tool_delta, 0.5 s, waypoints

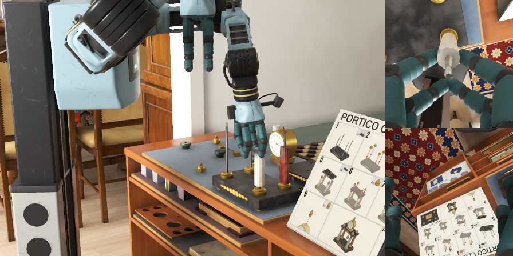R 8 179 1231, 0 100 0, 1 0 100, 112, tips 19 -66 131, 19 66 131, -19 66 131, -19 -66 131. L 133 446 1490, 10 99 3, 25 0 -97, 16, tips 18 15 130, 19 -16 131, -19 -5 127, -19 5 127. Base. Camera 603, -1 25 97, 100 2 0

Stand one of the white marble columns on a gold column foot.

R500500500i500500500m500500500 L500500510500500500485t500485494i500526487m500514492r500487493 B500500500
